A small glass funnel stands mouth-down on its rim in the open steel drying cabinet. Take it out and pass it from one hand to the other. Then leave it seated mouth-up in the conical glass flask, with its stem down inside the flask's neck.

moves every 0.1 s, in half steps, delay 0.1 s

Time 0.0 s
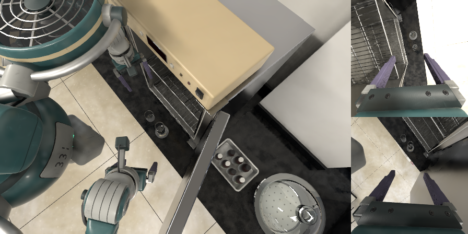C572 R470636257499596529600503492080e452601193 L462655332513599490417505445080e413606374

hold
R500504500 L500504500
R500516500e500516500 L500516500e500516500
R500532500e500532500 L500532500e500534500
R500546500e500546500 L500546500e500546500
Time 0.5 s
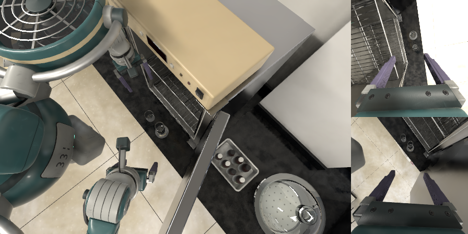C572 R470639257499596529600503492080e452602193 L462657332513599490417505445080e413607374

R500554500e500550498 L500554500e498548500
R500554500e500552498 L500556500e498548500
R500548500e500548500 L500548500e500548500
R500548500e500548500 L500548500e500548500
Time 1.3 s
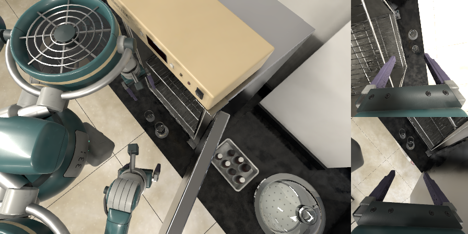C572 R470659257499596529600503492080e452623193 L462678332513599490417505445080e413627374

R500518500e502524502 L500518500e502526500
L500506500
hold
hold
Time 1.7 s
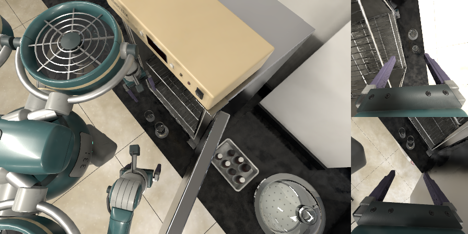C572 R470662257499596529600503492080e452628193 L462681332513599490417505445080e413632374

hold
hold
L514500497498496494500
L532500496495492488500
L552500494493488482500
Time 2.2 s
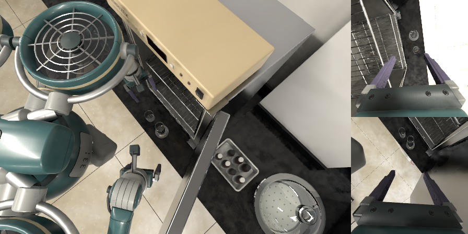C572 R470663257499596529600503492080e452628193 L464681332516598489418507443080e413632374

L566500495490484477500
L574498501488480471500
L577496505486480469460
L573494509486480469500
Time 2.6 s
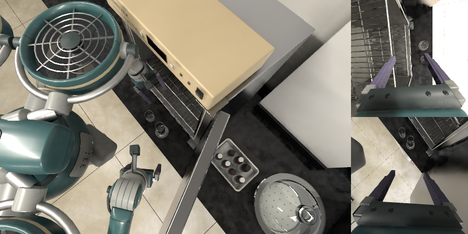C572 R470663257499596529600503492080e452628193 L477681331533593485427515433080e414631374

L569492513488478467500
L565490520488478467500e482534495
L562488524486478467500e481534493
L558488530486478469500e479540491
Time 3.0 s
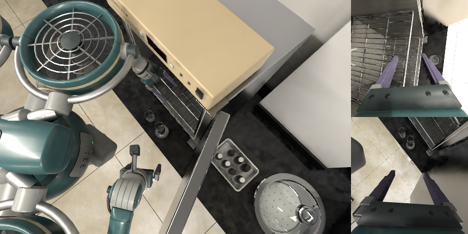C572 R470663257499596529600503492080e452628193 L491679334555582483442523422060e412637374

L554486532488478469500
L552486534488478467500
L549484539488478467500
L545484541488478469500
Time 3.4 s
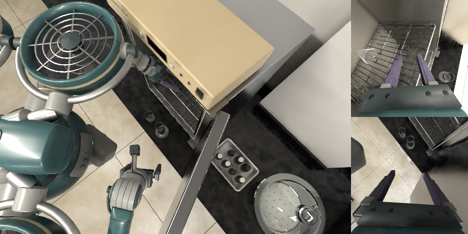C572 R470663257499596529600503492080e452628193 L503677341574565486461526412040e408645371

L543482545486478469500
L539482547486478469500
L535482550488478469500
L534482552488478469500
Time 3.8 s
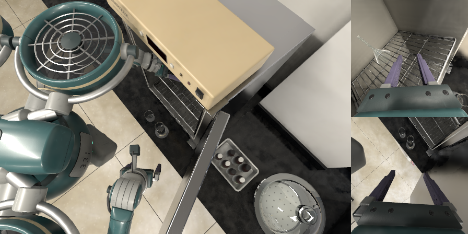C572 R470663257499596529600503492080e452628193 L511673351588546493481523405040e405654367

L532480554488478469500
L530480558488478469500
L528480558488478469500
L524480560488478469500
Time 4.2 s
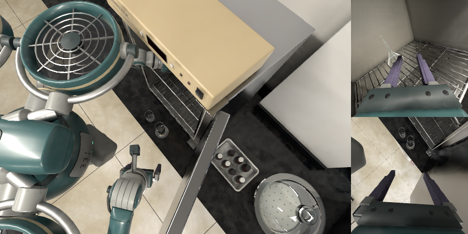C572 R470663257499596529600503492080e452628193 L518669362597526504500516401040e405663360

L522478559488478469500
L520480555488478471500e529538450
L517484549488480473500e533532452
L512488535491486479500e527522462
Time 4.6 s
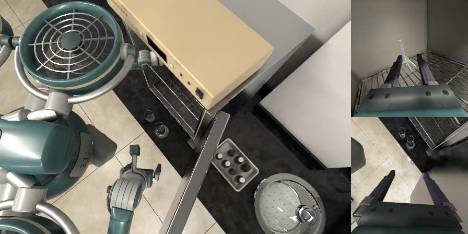C572 R470663257499596529600503492080e452628193 L523664375598503519519504402040e411672350

L507492522495490486500e520516473
L505498510498494494500e511510483
hold
hold
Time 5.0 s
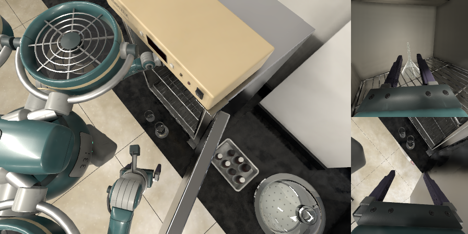C572 R470663257499596529600503492080e452628193 L524664378597498524524500403040e414674346

hold
L517500507500500500490
L537500515
L558500520498498502500
L565500520
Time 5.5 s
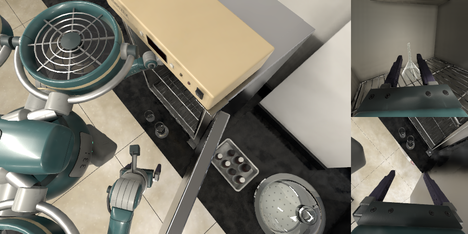C572 R470663257499596529600503492080e452628193 L528664379597498524524500403040e417672348

L559500516
L545500515
L525502508
hold
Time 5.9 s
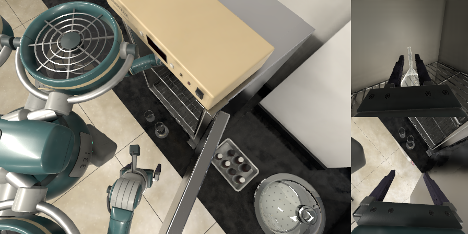C572 R470663257499596529600503492080e452628193 L540663383597499525525500403030e429666350

L500502500
L500500500500500502470
hold
L500500500500500500500
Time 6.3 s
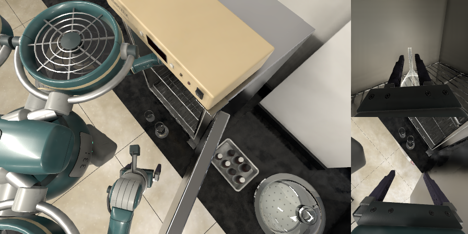C572 R470663257499596529600503492080e452628193 L541664383597499525525500403030e430665351

hold
hold
hold
hold
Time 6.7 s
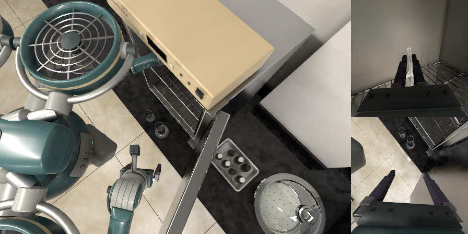C572 R470663257499596529600503492080e452628193 L541664383597499525525500403009e430665351

hold
L500498500
L498488500
L496476498
